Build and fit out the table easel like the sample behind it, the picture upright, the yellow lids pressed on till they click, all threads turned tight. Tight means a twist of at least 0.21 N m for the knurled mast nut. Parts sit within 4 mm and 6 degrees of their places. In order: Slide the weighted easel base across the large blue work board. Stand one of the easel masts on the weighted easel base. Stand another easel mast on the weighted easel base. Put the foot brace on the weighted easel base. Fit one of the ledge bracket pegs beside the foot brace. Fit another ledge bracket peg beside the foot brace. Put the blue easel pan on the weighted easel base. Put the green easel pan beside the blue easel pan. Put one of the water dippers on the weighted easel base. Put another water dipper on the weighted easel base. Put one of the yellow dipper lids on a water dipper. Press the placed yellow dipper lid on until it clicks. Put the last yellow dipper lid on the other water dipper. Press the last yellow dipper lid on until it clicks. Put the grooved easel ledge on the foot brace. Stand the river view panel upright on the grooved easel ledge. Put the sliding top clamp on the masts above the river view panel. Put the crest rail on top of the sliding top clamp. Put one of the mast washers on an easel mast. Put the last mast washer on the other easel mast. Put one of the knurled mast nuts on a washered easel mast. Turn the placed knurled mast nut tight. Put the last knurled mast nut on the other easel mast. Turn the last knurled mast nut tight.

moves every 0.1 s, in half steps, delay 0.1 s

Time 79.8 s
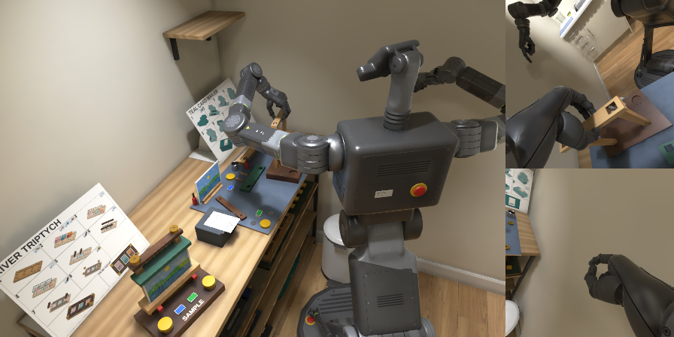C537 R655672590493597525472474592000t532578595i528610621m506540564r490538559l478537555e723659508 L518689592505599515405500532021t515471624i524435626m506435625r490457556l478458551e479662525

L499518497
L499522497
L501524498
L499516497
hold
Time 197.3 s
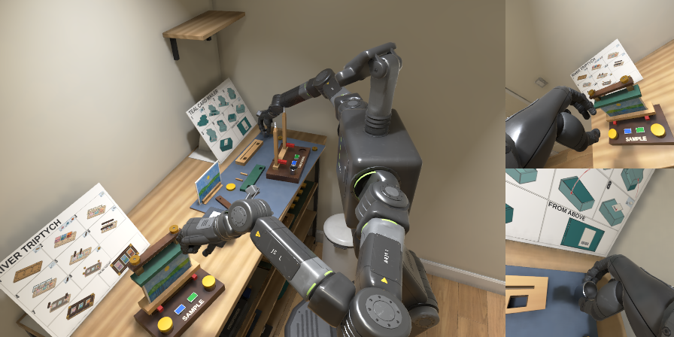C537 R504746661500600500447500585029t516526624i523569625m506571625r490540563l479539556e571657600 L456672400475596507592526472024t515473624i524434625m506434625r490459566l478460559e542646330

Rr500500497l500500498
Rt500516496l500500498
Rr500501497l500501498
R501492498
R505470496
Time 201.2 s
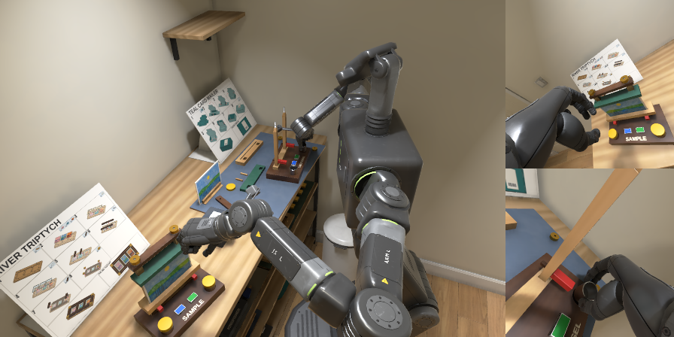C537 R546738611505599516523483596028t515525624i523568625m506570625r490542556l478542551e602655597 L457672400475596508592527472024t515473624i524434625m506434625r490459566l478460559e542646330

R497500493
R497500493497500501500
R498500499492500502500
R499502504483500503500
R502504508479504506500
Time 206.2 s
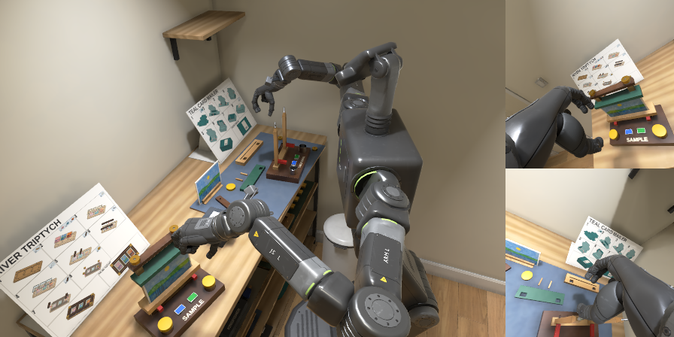C537 R500672577493600494420498560046t515516624i524577625m507578626r490540566l479539560e589652600 L455672400475596507592527472054t515488624i524419625m506419625r490459566l478460559e541645330

R396474421503444514500
R405482420506444516500
R415492419508446517500
R435508421512450518500
R455520427512458518500
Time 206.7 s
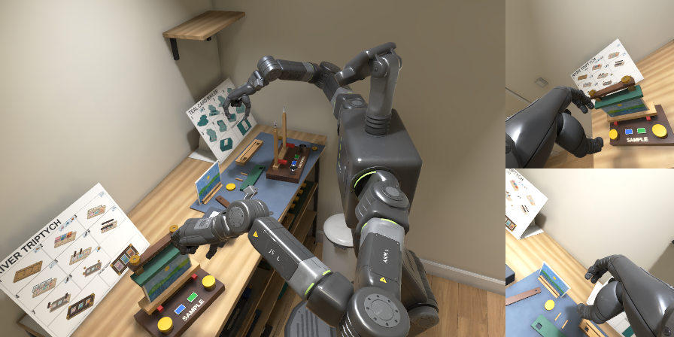C537 R474666558485599493402486515046t515516624i524577625m507578626r490540566l479539560e567649600 L455672399475596507592526472054t515488624i524419625m506419625r490459566l478460559e541645330

R475528440511468517500e482502495
R489526455510478514500e492500497
R498516474506488509500
hold
hold
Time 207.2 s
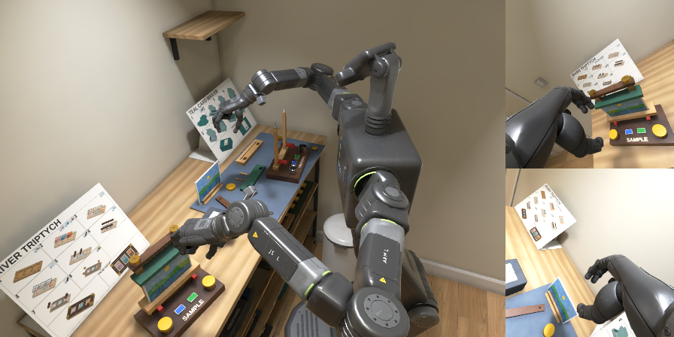C537 R467672544474597497404474488046t515516624i524577625m507578626r490540566l479539560e561649599 L455672399475596508592526472054t515488624i524419625m506419625r490459566l478460559e541646330

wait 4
R502498501
hold
R502500501
hold
hold
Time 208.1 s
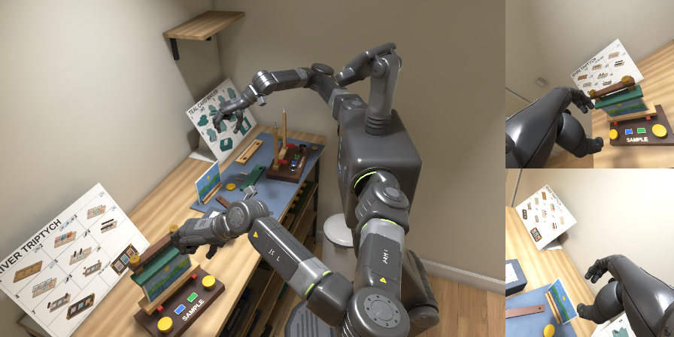C537 R467672544474597497404474488046t515516624i524577625m507578626r490540566l479539560e562650599 L455672399475596508592526472054t515488624i524419625m506419625r490459566l478460559e541645330

hold
B500500498
B500500493
B500500486
B500500478
B500500471
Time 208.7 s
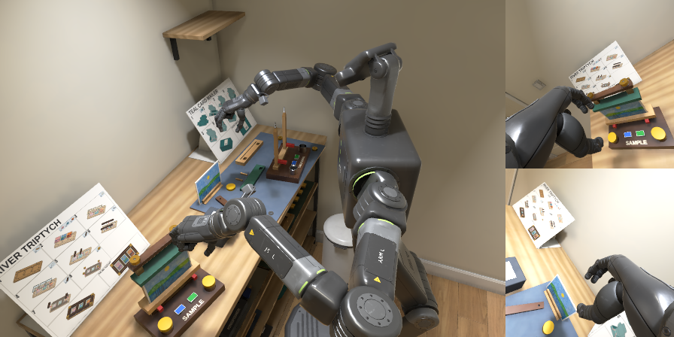C537 R470672547474597498404474490046t515516624i524577625m507578626r490540566l479539560e565650599 L453672403475596508591526469054t515488624i524419625m506419625r490459566l478460559e538645331

B500499463
B500499457
B500500450
B500500444
B500500438
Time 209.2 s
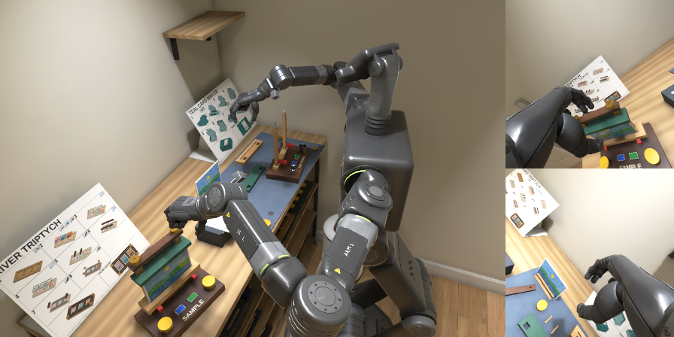C537 R484672563474597502404474506046t515516624i524577625m507578626r490540566l479539560e584650599 L446672423477596512586526455054t515488624i524419625m506419625r490459566l478460559e520645338

B500499434
B500499430
B500499426
B500500421
B500500418
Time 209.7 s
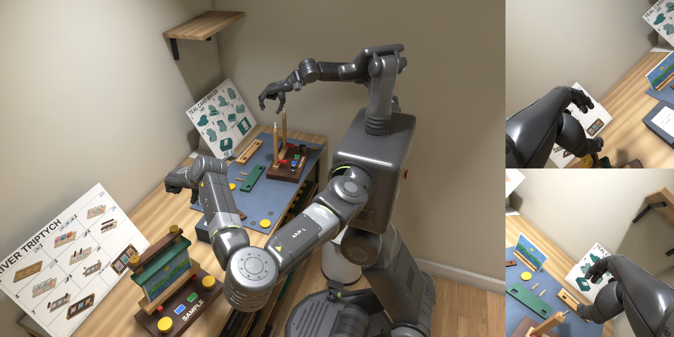C537 R513672584475597508408474530046t515516624i524577625m507578626r490540566l479539560e618650593 L440672458480596518571526435054t515488624i524419625m506419625r490459566l478460559e491645356

B500499416
B500499416
B500499414
B500499416
B500499417
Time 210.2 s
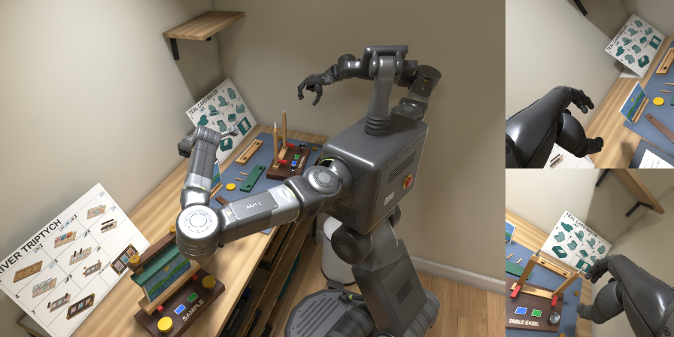C537 R554672597479597516422474557046t515516624i524577625m507578626r490540566l479539560e657650574 L445672501487596523547526416054t515488624i524419625m506419625r490459566l478460559e462645388

B500500418
B500500420
B500499422
B500499427
B500500430
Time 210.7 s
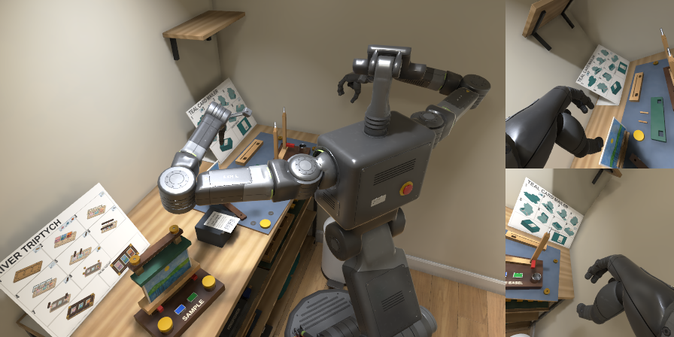C537 R595672598485597521443474578046t515516624i524577625m507578626r490540566l479539560e687650545 L463672538494596526520526406054t515488624i524419625m506419625r490459566l478460559e445645426

B500500434
B500499439
B500499446
B500500452
B500500458
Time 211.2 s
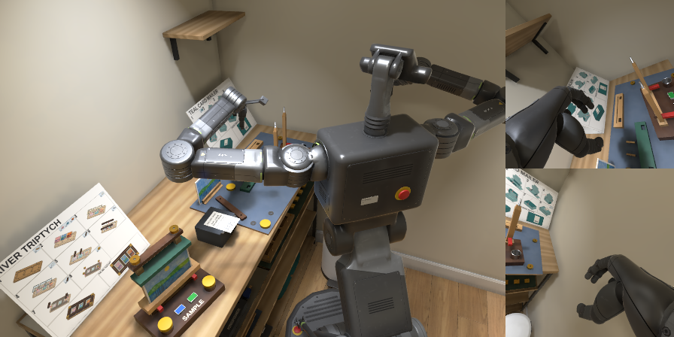C537 R625672591490597524462474589046t515516624i524577625m507578626r490540566l479539560e703650517 L483672562500596526499526404054t515488624i524419625m506419625r490459566l478460559e440645458

B500500466
B500500473
B500500480
B500499487
hold
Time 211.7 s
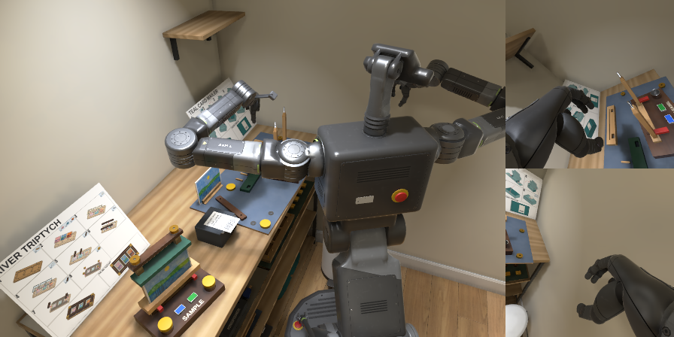C537 R639672585492597525472474592046t515516624i524577625m507578626r490540566l479539560e709650501 L494672572503596526488526404054t515488624i524419625m506419625r490459566l478460559e441645475

hold
hold
hold
E507500
E528501
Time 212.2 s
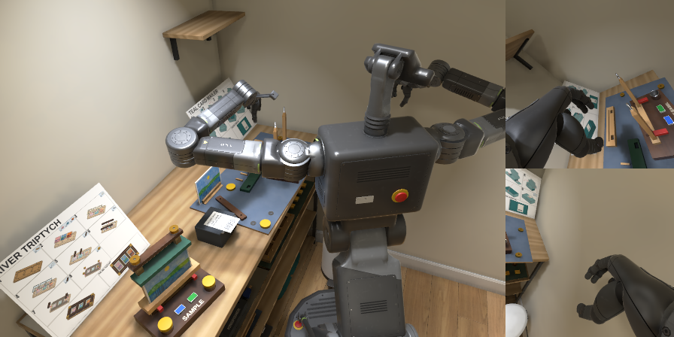C537 R639672584493597525472474592046t515516624i524577625m507578626r490540566l479539560e709650500 L495672572503596526488526404054t515488624i524419625m506419625r490459566l478460559e441645476

E559503
E592504
E621506
E640506
E646507
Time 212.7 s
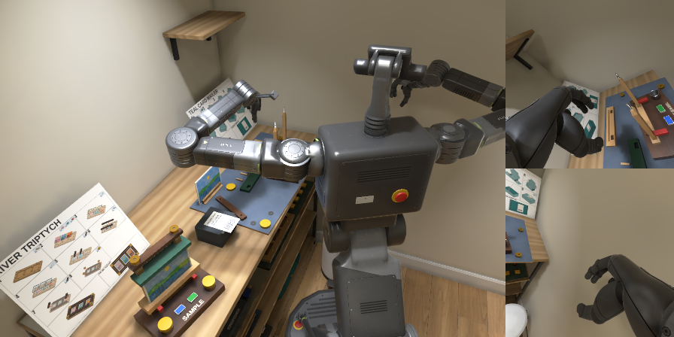C537 R639672584493597525472474592046t515516624i524577625m507578626r490540566l479539560e709650500 L495672572503596526488526404054t515488624i524419625m506419625r490459566l478460559e441645476

E639506
E622506
E593504
E557503
hold
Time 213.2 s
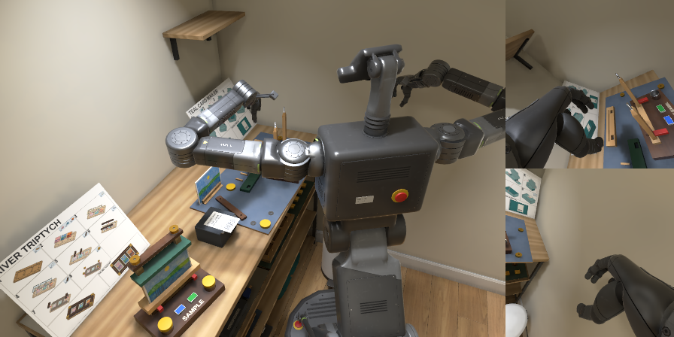C537 R639672584493597525472474592046t515516624i524577625m507578626r490540566l479539560e709650500 L495672572503596526488526404054t515488624i524419625m506419625r490459566l478460559e441645476

hold
hold
hold
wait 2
L489522494497504501500
L477546488495508503500
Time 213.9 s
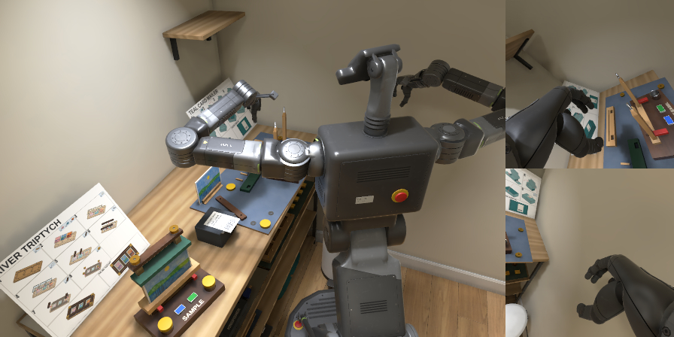C537 R639672584493597525472474592046t515516624i524577625m507578626r490540566l479539560e709650500 L495672572503596526488526404054t515488624i524419625m506419625r490459566l478460559e441645476

L462574481491512501500
L454588479489514503500
L449600477489514503500
L447604476489516503500
L447606474488516504500
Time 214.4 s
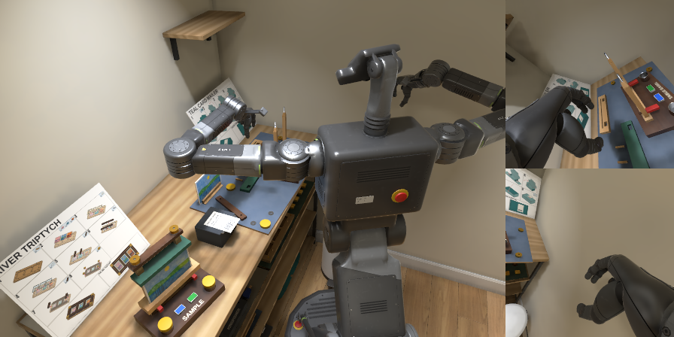C537 R639672584493597525472474592046t515516624i524577625m507578626r490540566l479539560e709650500 L486690568503598519478519404054t515488624i524419625m506419625r490459566l478460559e440651468

L447608474488518504500
L449608477488516504500
L449606477489516503500
L452606478489516503500
L454602479491516503500
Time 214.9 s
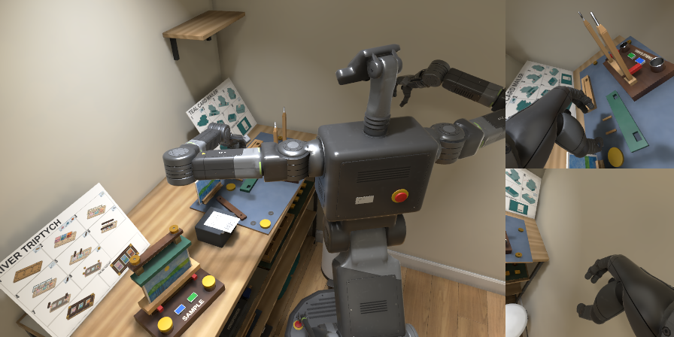C537 R639672584493597525472474592046t515516624i524577625m507578626r490540566l479539560e709650500 L472718562502600508464508407054t515488624i524419625m506419625r490459566l478460559e439654464

L460594481491514503500
L467580485492512504500
L478564489495508503500e499504527
L487550494
L494526498499502502500
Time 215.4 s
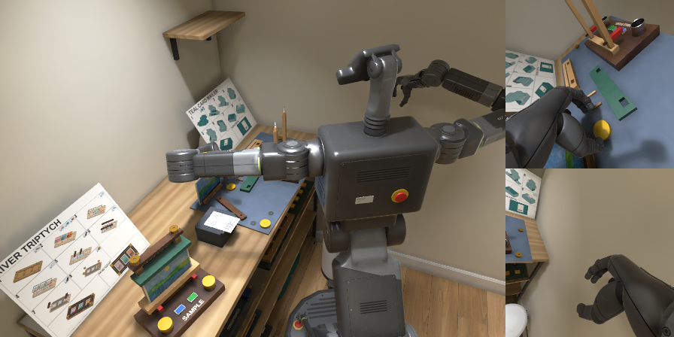C537 R639672584493597525472474592046t515516624i524577625m507578626r490540566l479539560e709650500 L463740557501600500454501411054t515488624i524419625m506419625r490459566l478460559e440656469

hold
hold
hold
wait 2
L502498501
hold
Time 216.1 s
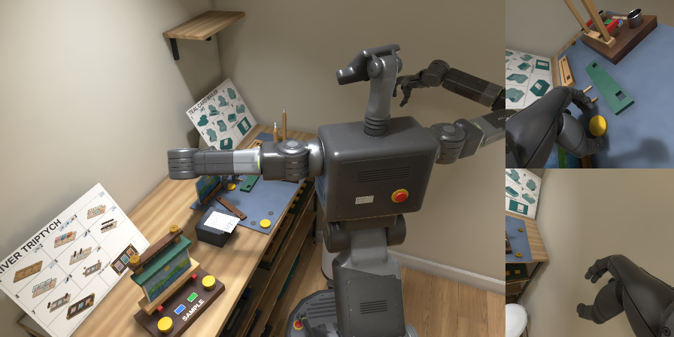C537 R639672584493597525472474592046t515516624i524577625m507578626r490540566l479539560e709650500 L462744557500600500453500412054t515488624i524419625m506419625r490459566l478460559e440656471

hold
L499508502
L499518502
L499524502500498500500
L500524500
L500518500
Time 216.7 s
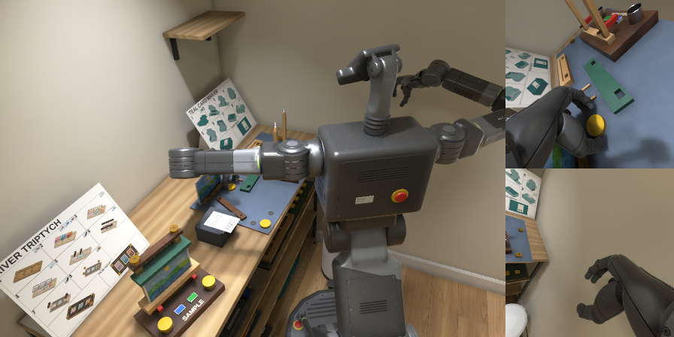C537 R639672584493597525472474592046t515516624i524577625m507578626r490540566l479539560e709650500 L462748557500600500454500411054t515488624i524419625m506419625r490459566l478460559e440657473

L500512500
hold
hold
hold
Lt500494500i500506500m500506500
Lt500488500i500511500m500511500
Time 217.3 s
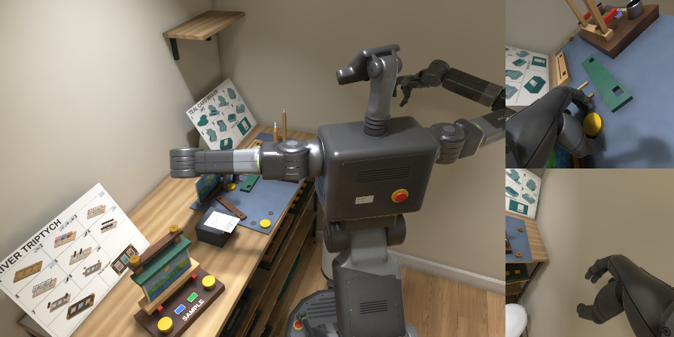C537 R639672584493597525472474592046t515516624i524577625m507578626r490540566l479539560e709650500 L462750557500600500454500411053t515487624i524419625m506419625r490459566l478460559e440658474

Lt500488500i500512500m500512500
Lt501496500i499501500m500501499r500500499
L501500498t501492498i499501499m500503498r500500497l500500498
Lt501485497i499504499m500505498
Lt501485497i499506499m500508498r500500497l501500497
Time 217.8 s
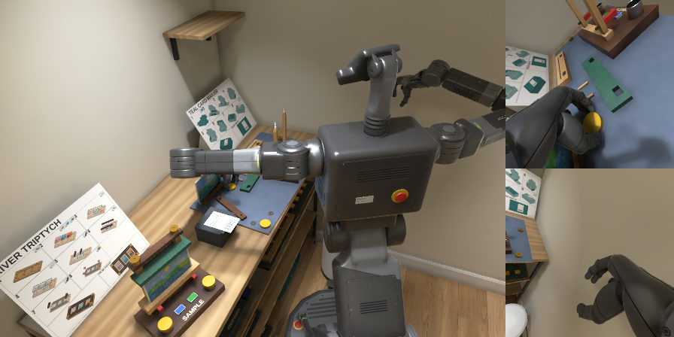C537 R639672584493597525472474592046t515516624i524577625m507578626r490540566l479539560e709650500 L462750557500600500454500411036t515478624i523427625m506426625r490459565l478460558e440658474

Lt500485497i499508499m500510498r500500497
Li499508499l501499498
Lr500500497l500499498
Ll500500498
Lr500500497l500500498
hold
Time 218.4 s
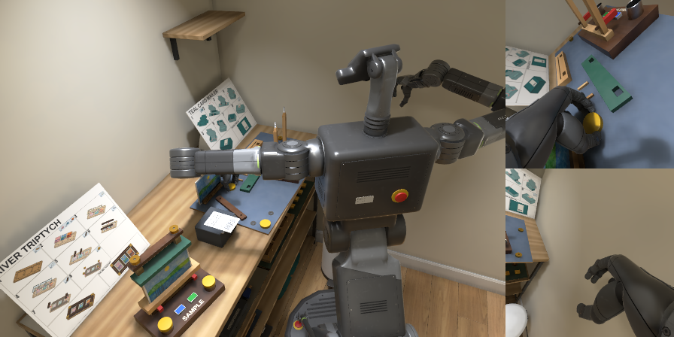C537 R639672584493597525472474592046t515516624i524577625m507578626r490540566l479539560e709650500 L462750557500600500454500411035t515478624i523429625m506427625r490460560l479460554e440658474

Lr500499497l500499498
hold
L500502500
Lr499499499l500499499
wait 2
L509476499
L521454499500502500500
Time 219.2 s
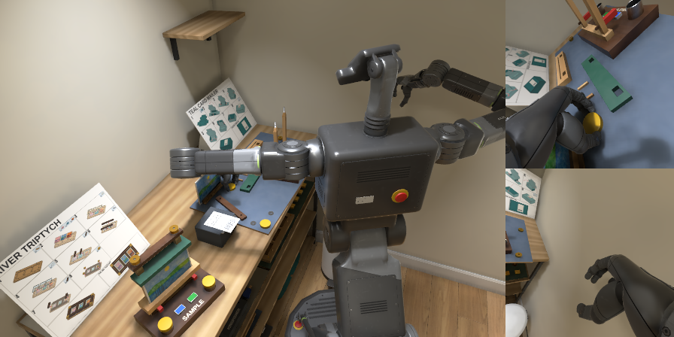C537 R639672584493597525472474592046t515516624i524577625m507578626r490540566l479539560e709650500 L462750557500600500454500411035t515478624i523429625m506427625r490458556l478458551e440658474

L554442501503502499500
L588448502503502497500
L614460504505502497500
L625468505506502496500
L627476504506502496500
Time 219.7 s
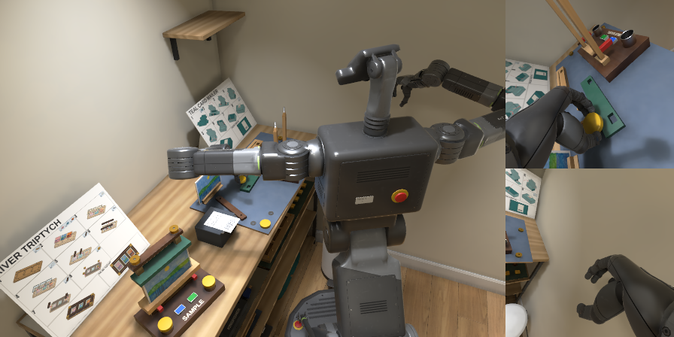C537 R639672584493597525472474592046t515516624i524577625m507578626r490540566l479539560e709650500 L477739557501600502453502412035t515478624i523429625m506427625r490458556l478458551e440656472

L625480503504502495500e509506549
L627480506506502496500e514508561
L625478510506502494500e518516567
L622474513506504494500e521518570
L616470519508506494500e529518577
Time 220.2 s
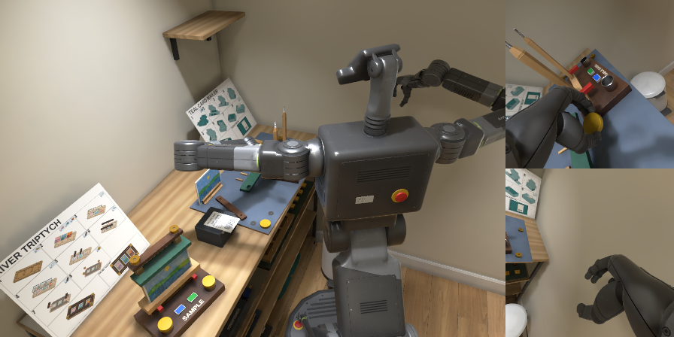C537 R639672584493597525472474592046t515516624i524577625m507578626r490540566l479539560e709649500 L509734559505600507451508413035t515478624i523429625m506427625r490458556l478458551e443658484

L592468534513510494500
L566474543513512492500
L535500535509510492500
L515526518
L503526505503502499500
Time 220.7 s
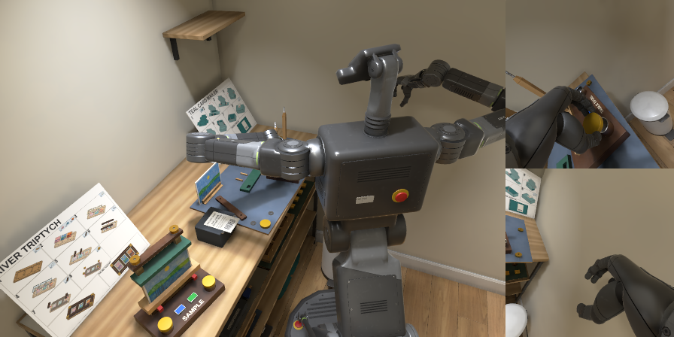C537 R640672585493597525472474592046t515516624i524577625m507578626r490540566l479539560e709650500 L531729567512598514445518419035t515478624i523429625m506427625r490458556l478458551e449661499

hold
hold
Lt499484496i500507498m499509497r500499500
hold
hold
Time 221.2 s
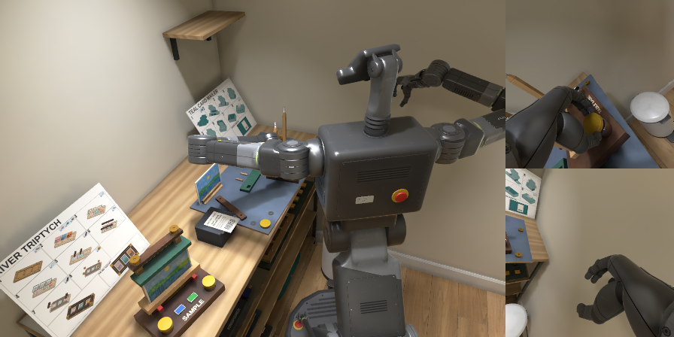C537 R640672584493597525472474592046t515516624i524577625m507578626r490540566l479539560e709650500 L531732567512598515444519419035t514478624i524429625m506427625r490458556l478458551e449663500

hold
Lt502485497i499506499
hold
L498498499
hold
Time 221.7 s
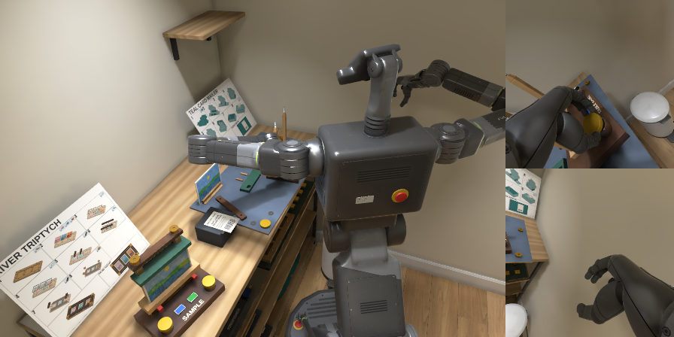C537 R640672585493597525472474592046t515516624i524577625m507578626r490540566l479539560e709650500 L531732567512598515444519419035t513478624i524429625m506427625r490457556l478458551e449663500

hold
hold
L501508498501498503500
L501516496
L503518497502500501500
L500512500502500501500
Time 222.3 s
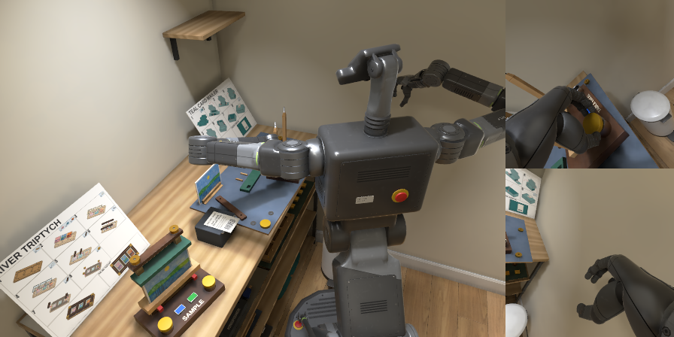C537 R640672585493597525472474592046t515516624i524577625m507578626r490540566l479539560e709650500 L531734567511598515445519419035t514478624i524429625m506427625r490457556l478458551e450665500

L501508503
L501502504
L503500505499500502500
L503500505495500503500
L504502506489500507500
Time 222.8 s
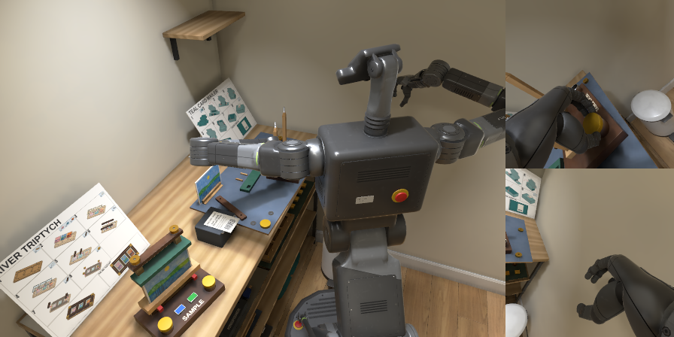C537 R640672584493597525472474592046t515516624i524577625m507578626r490540566l479539560e709650500 L532736568510598516444519419035t514478624i524429625m506427625r490457556l478458551e451666501

L504504506483500513500
L503504503480500515500t502484497
L501504503481500513500
L500504500487500506500e513480523
hold
